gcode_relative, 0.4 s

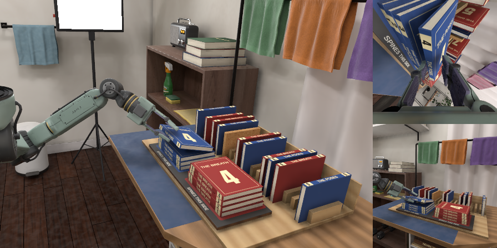R 727 135 116, 65 -57 -50, 61 -1 79, 33. Base. Camera 339 -748 526, 42 83 -36, 90 -43 5

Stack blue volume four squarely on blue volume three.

G91 G1 X-20.5 Y-4.3 Z-14.9 A-0.1 B1.0 C0.0 S32.8
